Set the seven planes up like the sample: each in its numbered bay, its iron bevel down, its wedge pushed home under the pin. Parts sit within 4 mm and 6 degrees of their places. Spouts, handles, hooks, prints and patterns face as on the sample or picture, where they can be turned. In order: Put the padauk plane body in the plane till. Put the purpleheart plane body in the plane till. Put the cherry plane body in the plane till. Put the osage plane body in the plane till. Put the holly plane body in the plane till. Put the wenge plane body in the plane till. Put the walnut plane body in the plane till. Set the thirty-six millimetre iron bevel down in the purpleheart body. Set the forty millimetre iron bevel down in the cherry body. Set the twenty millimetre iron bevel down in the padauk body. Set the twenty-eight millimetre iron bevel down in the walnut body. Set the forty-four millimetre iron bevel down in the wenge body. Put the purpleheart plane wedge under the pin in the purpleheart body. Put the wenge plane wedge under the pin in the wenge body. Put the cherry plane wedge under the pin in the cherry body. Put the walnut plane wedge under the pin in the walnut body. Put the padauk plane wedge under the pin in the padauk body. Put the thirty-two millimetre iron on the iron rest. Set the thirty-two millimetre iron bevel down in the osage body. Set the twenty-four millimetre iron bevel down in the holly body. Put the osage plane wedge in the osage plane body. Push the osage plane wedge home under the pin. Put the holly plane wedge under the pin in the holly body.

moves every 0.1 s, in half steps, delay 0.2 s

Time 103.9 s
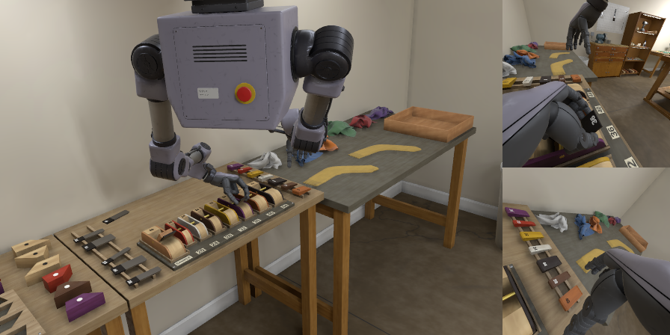C522 R531669670494600496538506592096t515488623i526605624m505606625r484606622l460602603e533608568 L476690633544576452425502434034t515478624i523428625m505429626r488457556l472460551e426624568

Lt500508499i501493500m500492499r500502505l500501504
Lt500506500m500494500r500501505
Lt499502500i500498500m500498500r500501505l500501504
L494494505i500501500m500502500r500501505l500501504
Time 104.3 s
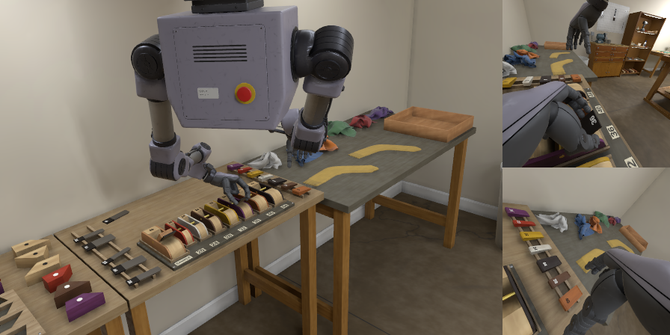C522 R531669670494600496538506592096t515488623i526605624m505606625r484606622l460602603e533608568 L476690633544576452425502434045t516482624i523422625m505423625r488459558l472460553e426624568

L483482511500502500500i500502500r500501505l500501504
L464476503503510503500t500502500i500499500m500499500l500501503
L444478481508522506500i500499500
L431484457510530507500m500498500
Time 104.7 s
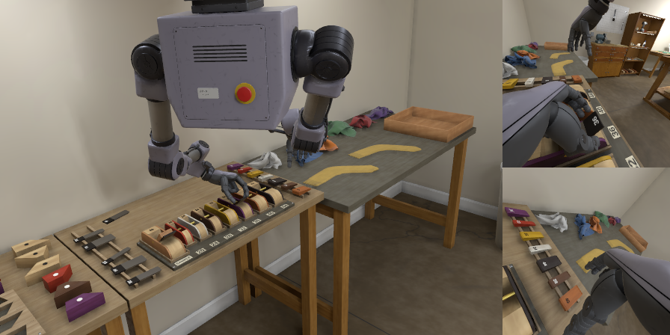C522 R531669670494600496538506592096t515488623i526605624m505606625r484606622l460602603e533608568 L474687635543576451424502435045t515483624i523422625m505424625r489460565l473462558e425623569

L424488447510532507500
L426488446511534506500
L426488443511536506500
L428490442511534506500
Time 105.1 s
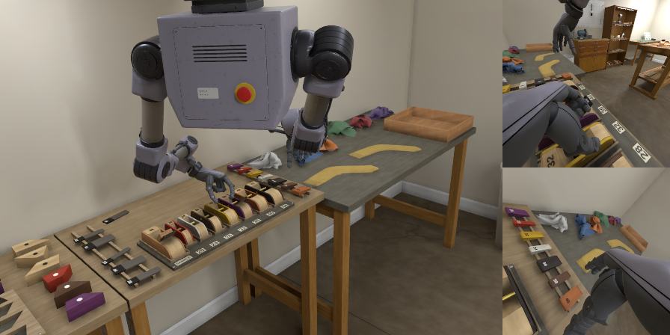C522 R531669670494600496538506592096t515488623i526605624m505606625r484606622l460602603e533608568 L458684626528582450412502453049t515485624i523421625m505421625r489460566l473462559e415623565

L429492440513534505500
L429494440511534503500
L429494440513534502500
L430494439513532502500
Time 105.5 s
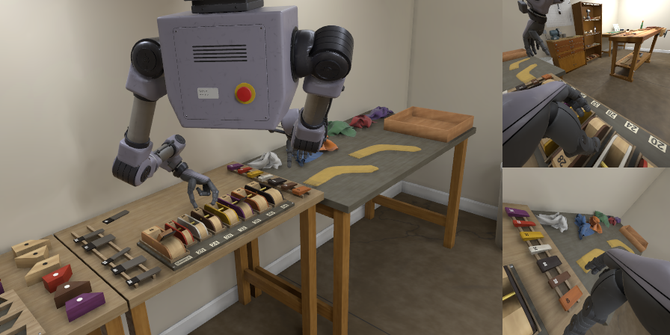C522 R531669670494600496538506592096t515488623i526605624m505606625r484606622l460602603e533608568 L442682613512588453402501478049t515485624i523421625m505421625r489460566l473462559e402620557

L430494439513532502500
L429494437513534499500
L428496439513534499500
L429496437513534499500
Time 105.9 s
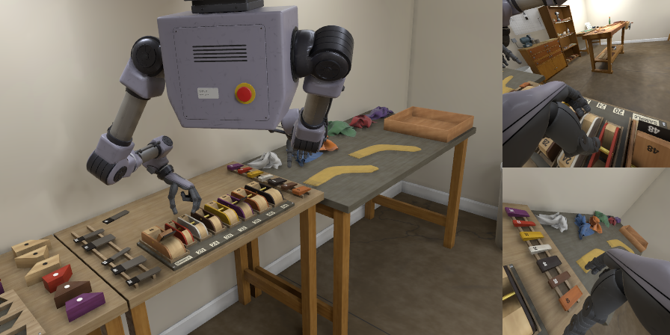C522 R531669670494600496538506592096t515488623i526605624m505606625r484606622l460602603e533608568 L423681598498593463400501507049t515485624i523421625m505421625r489460566l473462559e384611547

L429498435511534498500
L428498436511534498500
L426500434513534496500
L428500433513532493500
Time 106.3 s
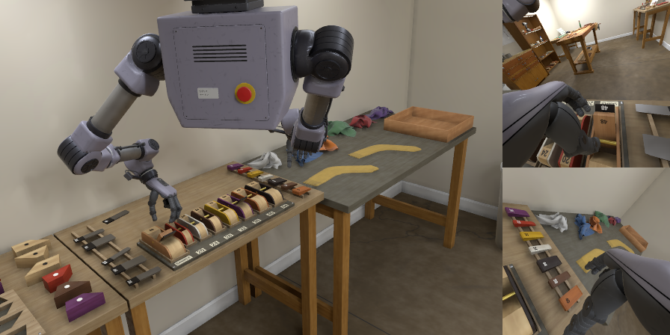C522 R531669670494600496538506592096t515488623i526605624m505606625r484606622l460602603e533608568 L409681586492596472404501529049t515485624i523421625m505421625r489460566l473462559e373602542

L429502435513532493500
L429504435510534493500
L429506432510534493500
L431508433512534492500
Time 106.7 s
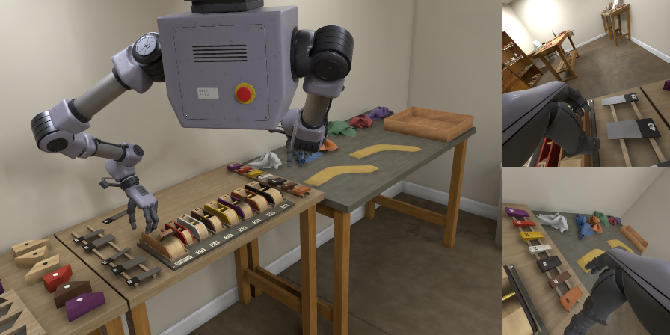C522 R531669670494600496538506592096t515488623i526605624m505606625r484606622l460602603e533608568 L392681571491599485417500555049t515485624i523421625m505421625r489460566l473462559e357579539

L431512433510534491500
L439522436509532492500
L450534440509530492500
L470540452506526492500
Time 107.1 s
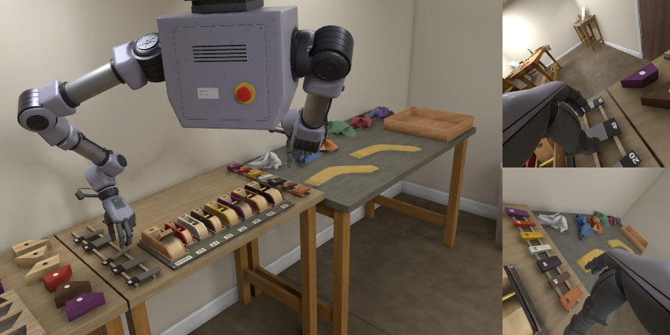C522 R531669670494600496538506592096t515488623i526605624m505606625r484606622l460602603e533608568 L377684557495600496433500574049t515485624i523421625m505421625r489460566l473462559e352568539

L494536476505520493500
L509524495503512497500
hold
hold
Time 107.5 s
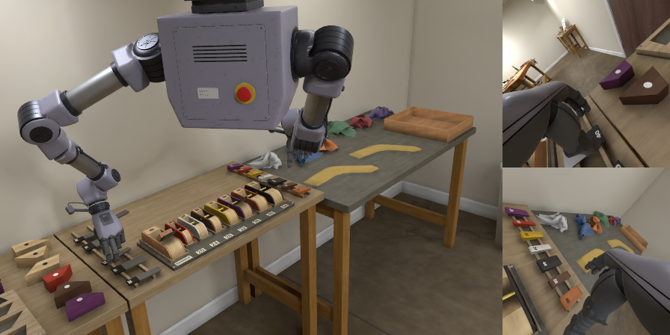C522 R531669670494600496538506592096t515488623i526605624m505606625r484606622l460602603e533608568 L374691550500600500445500583049t515485624i523421625m505421625r489460566l473462559e356575530

hold
L500500500
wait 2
L499500501
hold
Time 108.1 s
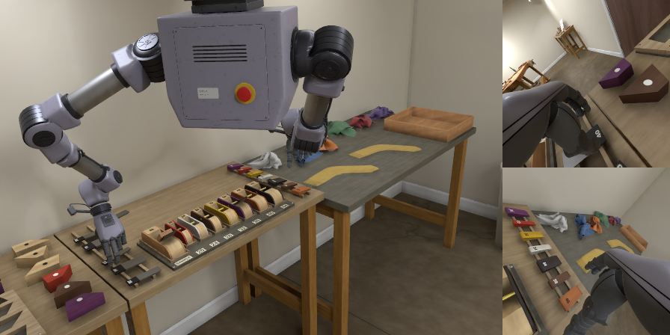C522 R531669670494600496538506592096t515488623i526605624m505606625r484606622l460602603e533608568 L374692550499600500445500584049t515485624i523421625m505421625r489460566l473462559e357577529

L499500501
hold
hold
L499522501501502499500
L499542501501504499500
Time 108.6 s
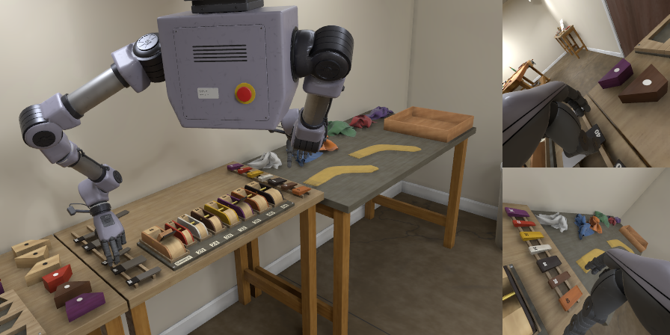C522 R531669670494600496538506592096t515488623i526605624m505606625r484606622l460602603e533608568 L374692550499600500445500584049t515485624i523421625m505421625r489460566l473462559e357577529

L503546500499504499500
L500540500
L500534500
L500528497t500498500i500502500m500502500
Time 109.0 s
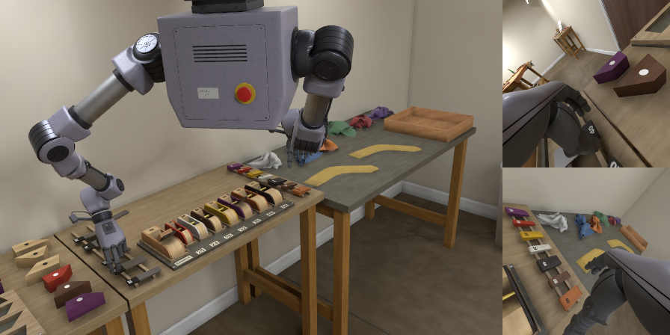C522 R531669670494600496538506592096t515488623i526605624m505606625r484606622l460602603e533608568 L374700551501600500447501585049t515485624i523421625m505421625r489460566l473462559e363586525

L500518500t500495500i500505500m500505500
Lt500495500m500505500
Lt500495500i500505500m500505500
Lt499500500i500501500m500501500
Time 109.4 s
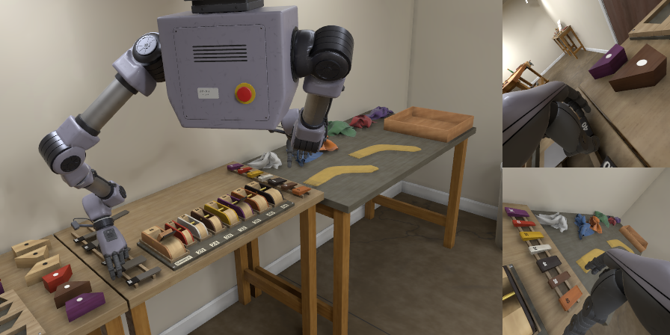C522 R531669670494600496538506592096t515488623i526605624m505606625r484606622l460602603e533608568 L374705551501600500447501585041t515481624i523425625m505426625r489460566l473462559e369594525

Lt501488498i500506499m500506498r500500499l500500499
Lt502474493i499513497m500513496r500500497l500500497
L493500495t504464487i499518495m500518493
L486500488t502473491i499510497m500517494r500500497
L481498485t500481495i500503500m500518495r500500497l500500498
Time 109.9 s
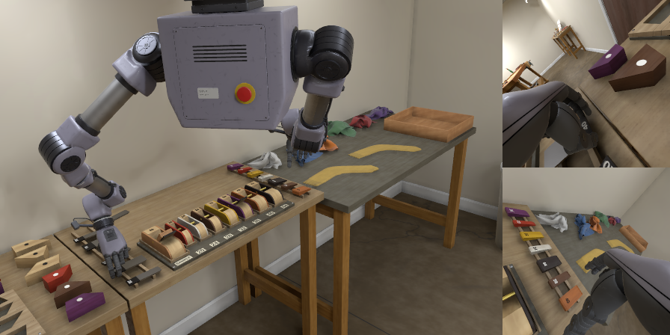C522 R531669670494600496538506592096t515488623i526605624m505606625r484606622l460602603e533608568 L374705550500600500447500585031t516476624i522433624m505427625r489460564l473462558e369594525

L482500486t499491498i500495502m500516496l500500498
L489500491t498495499i501493502m500513497r500500497l500500498
L495500494t498498500i501493502m500511498l500499498
L497500497t498498499i501495501m500509498r500499497l500499498
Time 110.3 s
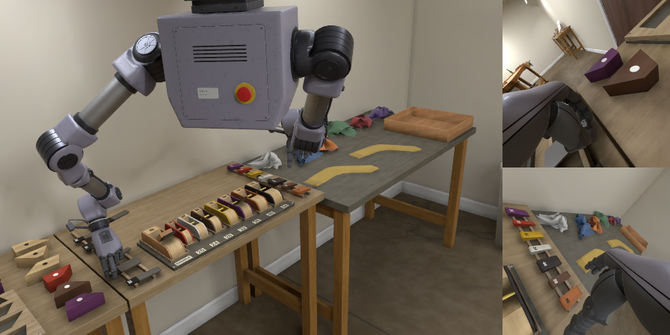C522 R531669670494600496538506592096t515488623i526605624m505606625r484606622l460602603e533608568 L370705548500600500447500585026t516473624i522440623m505424626r489460560l473462555e367592524

Lt499498500m500505499r500499499
L499500499500498500500t501498500i500501500m500501500r500500501l500501500
L499500499500494500500t501498500i500503499m500498500l500501501
L499500499500492500500i500502499m500498500
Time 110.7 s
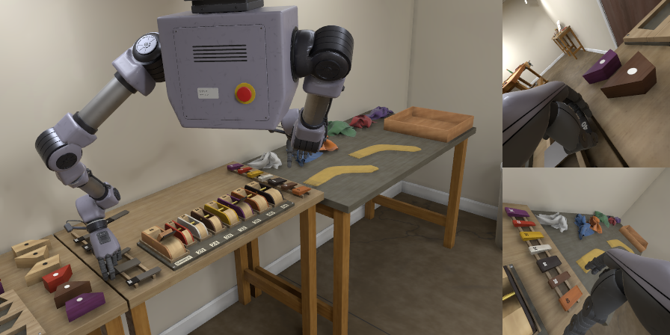C522 R531669670494600496538506592096t515488623i526605624m505606625r484606622l460602603e533608568 L369705547501600500447500585032t514478624i522434624m505427626r488459558l473461553e367591524

L500500497500490500500t501499500i500500499m500498500l500500501
L500500497500490500500t500500499i500498500
L497500497500490500500t500503500i500496501m500497500
L500500500500492500500t500508500i501491502m500494500r500501502l500500502
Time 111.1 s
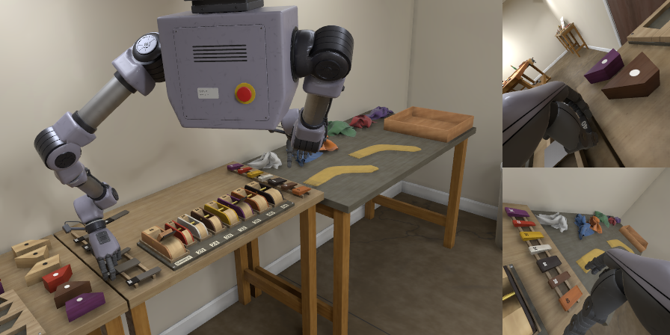C522 R531669670494600496538506592096t515488623i526605624m505606625r484606622l460602603e533608568 L369705547500600500443500582032t515477625i522436623m505424626r488459559l473462554e366591525

L504500502500494500500t500509500i501487501m500493499r500501504l500500503
L510500507i501489501m500496499r500500505l500500504
L514500512m500499500r500500504
L518500516m500502500r500500503l500500502
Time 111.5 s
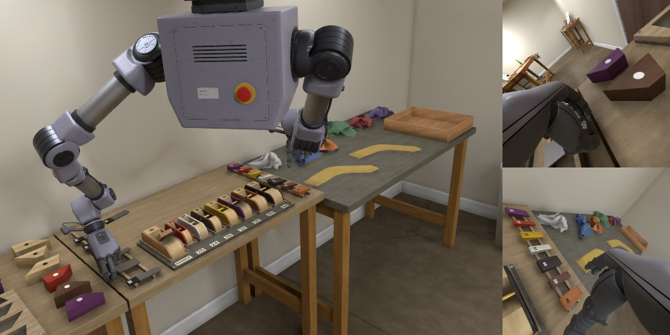C522 R531669670494600496538506592096t515488623i526605624m505606625r484606622l460602603e533608568 L369705547500600500438500578046t515483624i523427625m505418626r489460561l473462556e366590525

L516500515i500499500m500503500
L509500510i500499500
Ll500500501
hold
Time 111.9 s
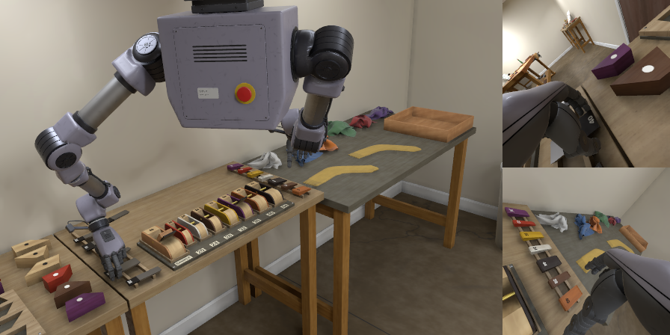C522 R531669670494600496538506592096t515488623i526605624m505606625r484606622l460602603e533608568 L373705550500600500438500578052t515486624i523421625m505419625r489460566l473462559e367591525

Lt500498500i500502500m500502500
Lt500495500i500505500m500505500
Lm500505500
Lt500496500i500505500m500505500
Lt500496500i500505500m500505500
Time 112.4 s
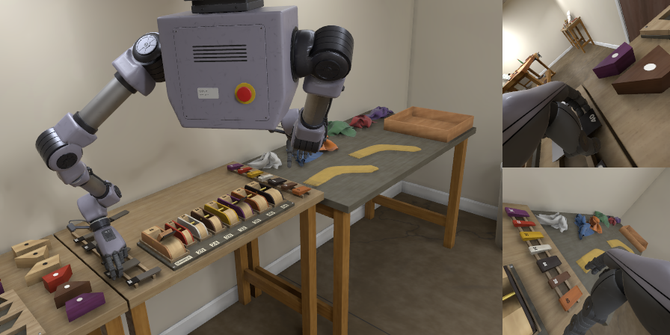C522 R531669670494600496538506592096t515488623i526605624m505606625r484606622l460602603e533608568 L373705550500600500438500578048t515485624i523422625m505422625r489460566l473462560e367592525

Li500505500m500505500
Lt500497500i500505500m500505500
Lt500491499m500504499l500500499
Lt502470492i499513497m500513495r500499498l500500498
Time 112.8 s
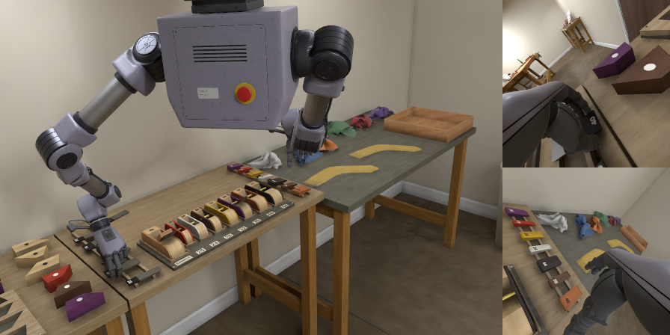C522 R531669670494600496538506592096t515488623i526605624m505606625r484606622l460602603e533608568 L373705550500600500438500578038t515481624i523428625m505428626r489460566l473462560e367592525

Lt505452479i498522492m500522490r500500497l500500497
Lt507449474i498526490m500525488r500500497
Lt507448473i498529489m500528487r500500497l500500498
Lt508449473r500500497l500500498
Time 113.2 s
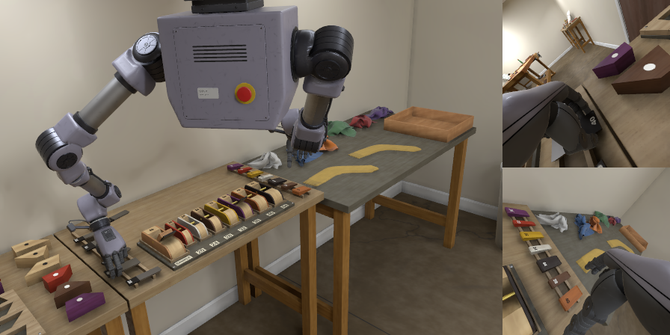C522 R531669670494600496538506592096t515488623i526605624m505606625r484606622l460602603e533608568 L373705550500600500438500578033t514477624i523429625m505429625r489460563l473462557e367592525

Lr500500497l500500498
Lr500500497l500500498
L500496500500498500500
L499478499t509449473r500499497l500499498
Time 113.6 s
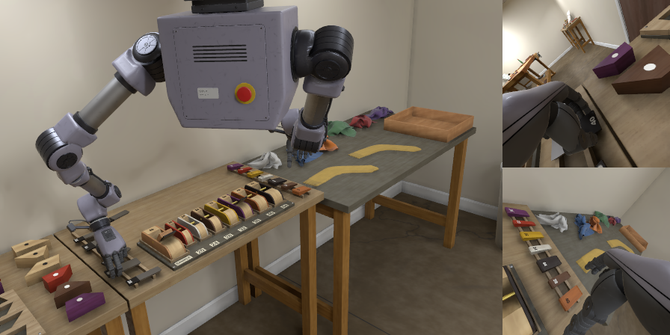C522 R531669670494600496538506592096t515488623i526605624m505606625r484606622l460602603e533608568 L373705550500600500438500578033t513477624i523429625m505429625r489460560l473462555e367592525

L500456500499494501500
L509434510496484504500
L526420522491474505500r500499499l500499498
L548422535487470504500
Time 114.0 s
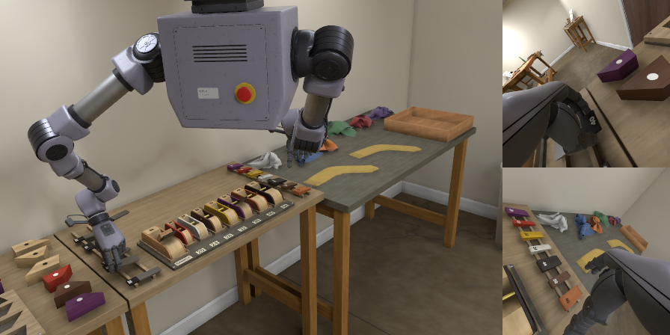C522 R531669670494600496538506592096t515488623i526605624m505606625r484606622l460602603e533608568 L373698550499600499434500575033t514477624i523429625m505429625r488459557l473461553e362586526

L566432545486468502500
L577446554486466502500
L577458557486466502500
L582466563487466501500
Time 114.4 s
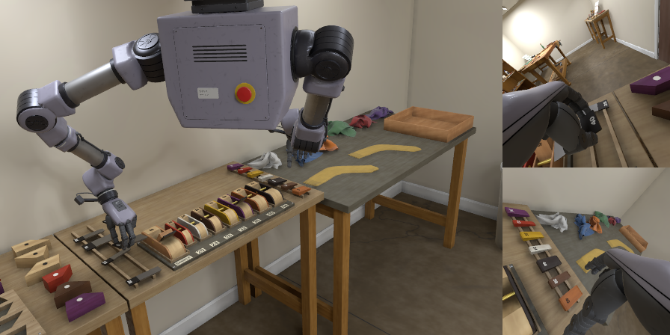C522 R531669670494600496538506592096t515488623i526605624m505606625r484606622l460602603e533608568 L386681559496599488417504556033t514477624i523429625m505429625r488458556l472460551e352568541

L582472563487466501500
L584476562486466499500
L584480562487468498500
L584484565487466498500
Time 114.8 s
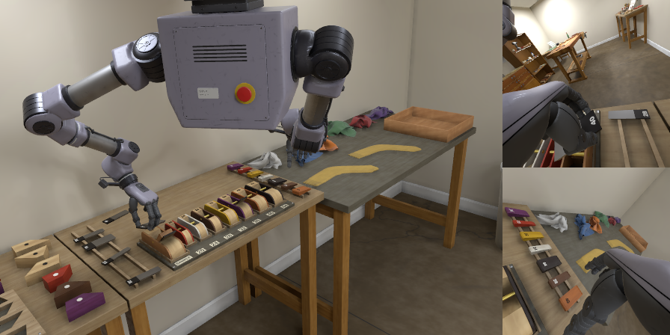C522 R531669670494600496538506592096t515488623i526605624m505606625r484606622l460602603e533608568 L402675571499598478407507535033t514477624i523429625m505429625r488458556l472460551e353572543

L582486563487466498500
L585488563487466498500
L584492562487468495500
L582494563489468494500t510449473r500499500l500499500
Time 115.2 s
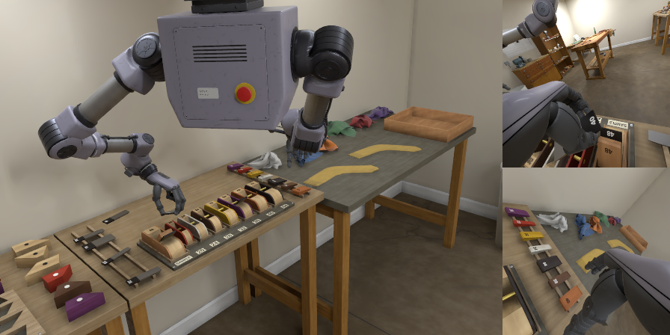C522 R531669670494600496538506592096t515488623i526605624m505606625r484606622l460602603e533608568 L421671584507595469401510510033t514477624i523429625m505429625r488458556l472460551e362589540

L581494562489468494500
L581494562489466494500
L581496562489466494500
L582498563489468494500
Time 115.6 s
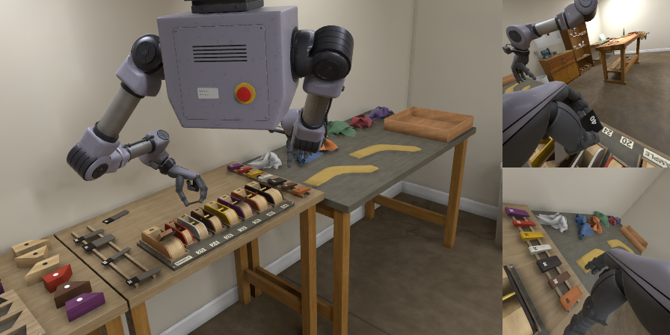C522 R531669670494600496538506592096t515488623i526605624m505606625r484606622l460602603e533608568 L440670598519591462402514484033t517478624i523429625m505430625r488457556l472460551e378607542

L582500560490468493500
L582502560492466491500t505448472m500526488
L581504562492466491500
L579506560492468491500
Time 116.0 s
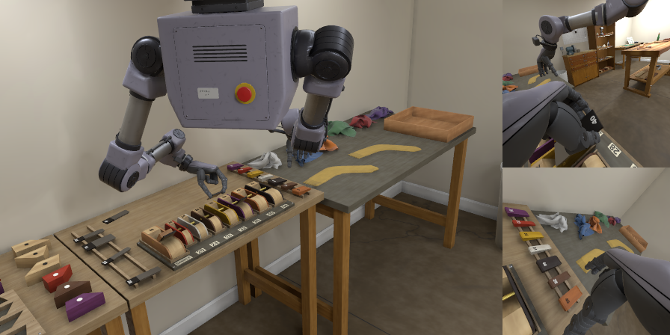C522 R531669670494600496538506592096t515488623i526605624m505606625r484606622l460602603e533608568 L459670611534586461410517459033t518478625i523429625m505431625r488457556l472460551e396619545

L581506562492468488500
L579508560495468488500
L578512559495466488500
L577516557495466488500
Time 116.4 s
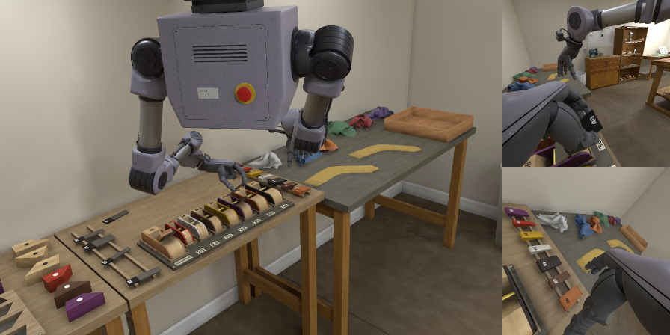C522 R531669670494600496538506592096t515488623i526605624m505606625r484606622l460602603e533608568 L480671626551579466427520435033t517478624i523429625m505430626r488457556l472460551e419626550

L570516553496470490500
L553514541499478493500
L531510525499486496500
L512506510t505448472i498528490
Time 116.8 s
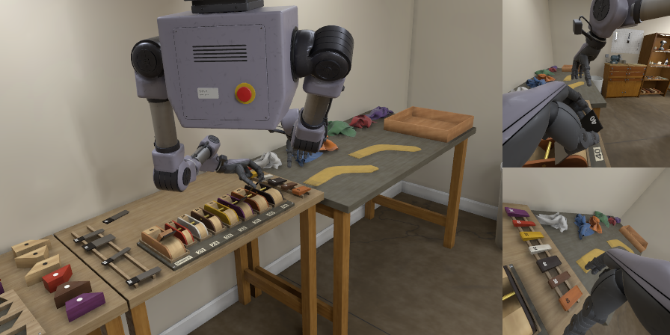C522 R531669670494600496538506592096t515488623i526605624m505606625r484606622l460602603e533608568 L495674637563573475443522421033t517478624i523429625m505430626r488457556l472460551e431627553

hold
L499500501501498501500
hold
hold
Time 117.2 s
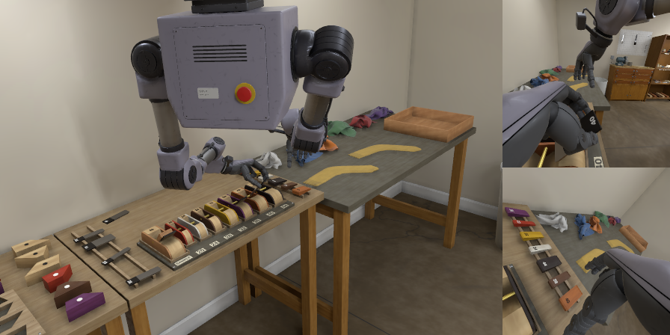C522 R531669670494600496538506592096t515488623i526605624m505606625r484606622l460602603e533608568 L497675639565572477447522418033t514477624i523429625m505429626r488457556l472460551e436627555

L497504503501500499500m500528486
L494510505503502497500
L493514507
L491514508
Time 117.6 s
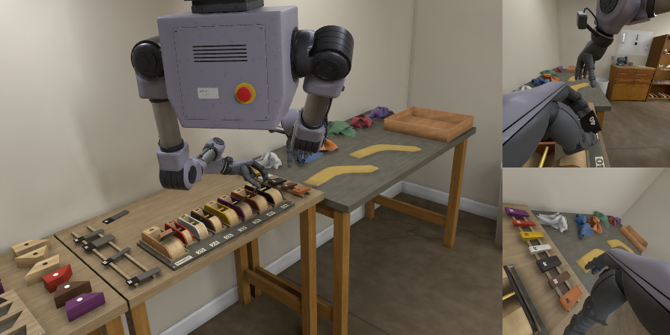C522 R531669670494600496538506592096t515488623i526605624m505606625r484606622l460602603e533608568 L497676640566572478447523419033t513477624i523430625m505429626r488457556l472459551e435626556

L491510502
L492504497500502503500
L497508500494510508500
L500514508487522515500t510449472
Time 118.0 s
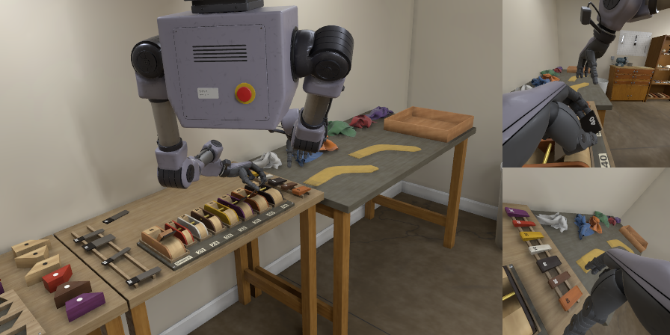C522 R531669670494600496538506592096t515488623i526605624m505606625r484606622l460602603e533608568 L495679640565572477446523419033t513477624i523430625m505429626r488457556l472460551e434626557

L498522518482526519500
L492528524482524519500
L486532523487518515500
L483530523494510508500
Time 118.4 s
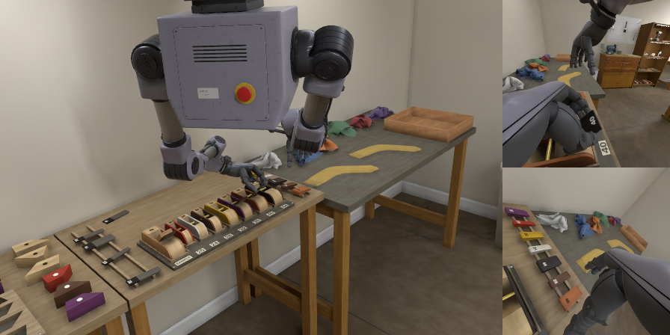C522 R531669670494600496538506592096t515488623i526605624m505606625r484606622l460602603e533608568 L494683642553576461432509427033t515477624i523429625m505429626r488457556l472459551e437624567

L485524516498504504500
L490516512
L494510505
L497502503
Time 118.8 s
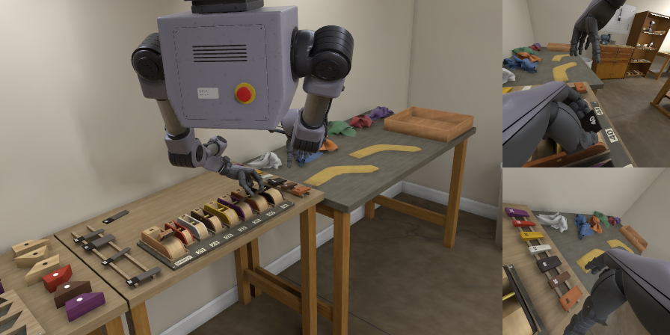C522 R531669670494600496538506592096t515488623i526605624m505606625r484606622l460602603e533608568 L491689646546576454427502432033t515477624i523429625m505429626r488457556l472459551e439620581

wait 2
L500500500t506459483i498522493m500522490
Lt502485497i499508499m500508498
Lt500501500i500499500m500500501
Lm500499500
hold
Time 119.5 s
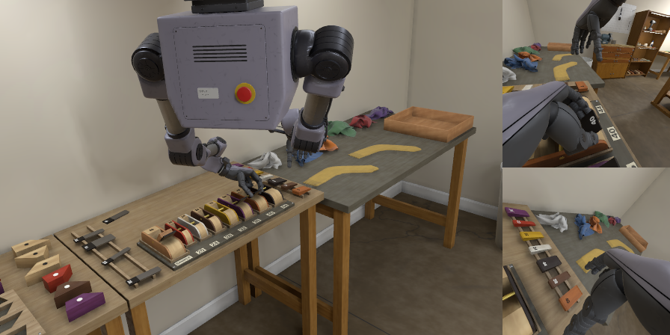C522 R531669670494600496538506592096t515488623i526605624m505606625r484606622l460602603e533608568 L490690647545576454427502431034t515478624i523429625m505429626r488457556l472459551e439619582

Lt500499500i500499500m500499499
Lt501502499i500497500m500498499
Lt501506499i501493500m500494499r500501503l500501502
Lt501508499i501492500m500493499r500501505l501502505
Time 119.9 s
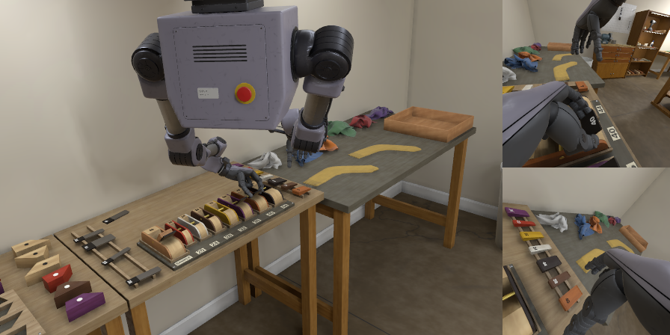C522 R531669670494600496538506592096t515488623i526605624m505606625r484606622l460602603e533608568 L490690647545576454427502431039t515481625i523427625m505427626r488457556l472459551e439619582

Lt500504500i500495500m500496500r500501505l501502506
L499498501t499500501i500499500m500499500r500501505l500502505
L488488508500502500500t499498501i500502500m500501500r500501505l500501503
L474478510501506501500t500497501m500502500r500501504l500500502
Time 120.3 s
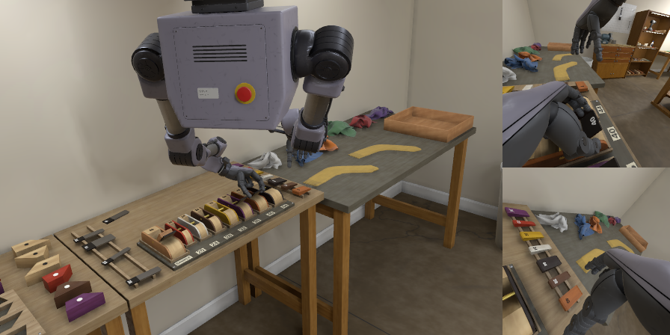C522 R531669670494600496538506592096t515488623i526605624m505606625r484606622l460602603e533608568 L490690647545576454427502431052t516487624i524419625m505421625r488458560l473462556e439619582

L452478492504516504500t500494500i500505500m500505500
L436490466507526507500t500492500i499507500m500508500r500501501l500500501
L427496453511530509500t500490500i499510500m500505500
L423498449512534508500t500496500i500505500m500505500
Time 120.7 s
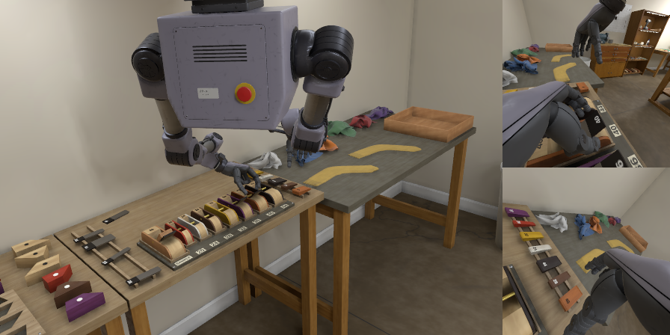C522 R531669670494600496538506592096t515488623i526605624m505606625r484606622l460602603e533608568 L483686646540578452422502438044t515482625i523423625m505424625r489459566l473462559e433620580

L423500446512534508500t500496500i500505500m500505500
L426500446511534506500t500495499i500503499m500504499
L426500446513534505500t501482495i499509498m500508497r500499498l500500498
L424502447513534505500t500498500i500501500m500501500r500499500l500500501
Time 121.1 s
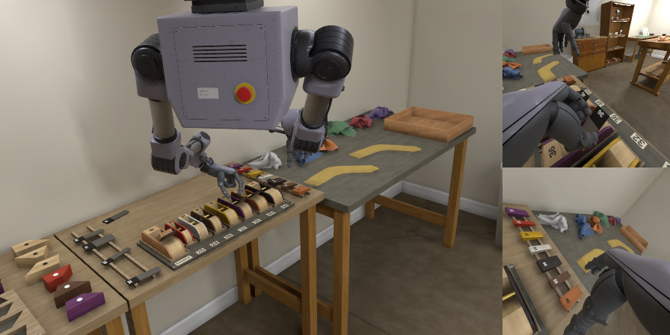C522 R531669670494600496538506592096t515488623i526605624m505606625r484606622l460602603e533608568 L465686634522585453409501459029t515475625i522431625m505432625r489460566l473462559e422622572

L426502446513532505500t500505501m500499501r500500501l500500501
L427502444513532502500l500500501
L426502443513534502500t500504501
L425502444513534502500
